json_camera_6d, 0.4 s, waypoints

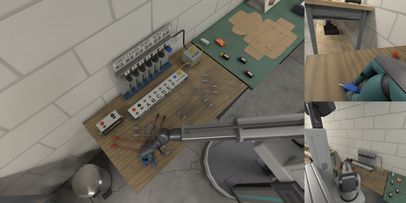R -38 364 1106, 3 81 58, -100 5 -1, 0, tips 16 40 122, 15 66 123, 6 36 86, -8 31 77, -18 32 69. Base. Camera 1949, -2 -43 -90
{"arm": {"position": [-0.038, 0.364, 1.106], "rotation": [0.034, 0.578, -0.815, -0.999, 0.046, -0.010], "gripper": 0.000, "thumb": [0.016, 0.040, 0.122], "index": [0.015, 0.066, 0.123], "middle": [0.006, 0.036, 0.086], "ring": [-0.008, 0.031, 0.077], "little": [-0.018, 0.032, 0.069]}, "base": [0.000, 0.000, 0.000]}

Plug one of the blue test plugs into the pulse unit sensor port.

{"arm": {"position": [-0.038, 0.363, 1.103], "rotation": [0.033, 0.575, -0.818, -0.999, 0.046, -0.008], "gripper": 0.000, "thumb": [0.017, 0.051, 0.118], "index": [0.017, 0.057, 0.121], "middle": [0.006, 0.034, 0.081], "ring": [-0.008, 0.029, 0.070], "little": [-0.017, 0.031, 0.063]}, "base": [0.000, 0.000, 0.000]}
